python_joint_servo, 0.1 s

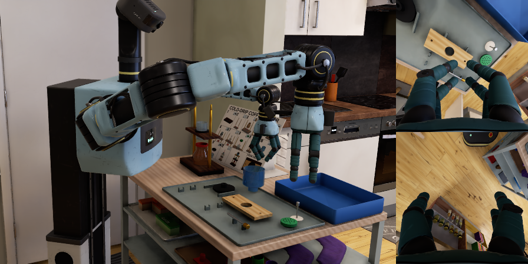R joints 122 40 -108 80 113 -98 -53, 524 -231 1214, 0 0 -100, 0 100 0, 112, tips 19 -66 131, 19 66 131, -19 66 131, -19 -66 131. L joints 93 88 -94 111 -90 89 7, 401 422 1042, 0 0 -100, 97 -25 0, 14, tips 19 15 131, 19 -15 131, -19 -15 131, -19 15 131. Torso joints 782. Base. Camera 502 -1207 1509, -20 95 -23, 98 21 3
right.servo_j([2.133, 0.700, -1.889, 1.388, 1.974, -1.705, -0.923])
right.gripper.move(0.112)
right.move_thumb(0.019, -0.066, 0.131)
right.move_index(0.019, 0.066, 0.131)
right.move_middle(-0.019, 0.066, 0.131)
right.move_ring(-0.019, -0.066, 0.131)
left.servo_j([1.620, 1.542, -1.640, 1.929, -1.579, 1.550, 0.129])
left.gripper.move(0.014)
left.move_thumb(0.019, 0.015, 0.131)
left.move_index(0.019, -0.015, 0.131)
left.move_middle(-0.019, -0.015, 0.131)
left.move_ring(-0.019, 0.015, 0.131)
torso.move(0.782)
base.move(0.000, 0.000, 0.000)

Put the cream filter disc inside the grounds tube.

right.servo_j([2.133, 0.700, -1.889, 1.390, 1.974, -1.705, -0.922])
left.servo_j([1.608, 1.508, -1.649, 1.898, -1.584, 1.529, 0.099])
left.gripper.move(0.018)
left.move_thumb(0.019, 0.018, 0.131)
left.move_index(0.019, -0.018, 0.131)
left.move_middle(-0.019, -0.019, 0.131)
left.move_ring(-0.019, 0.019, 0.131)
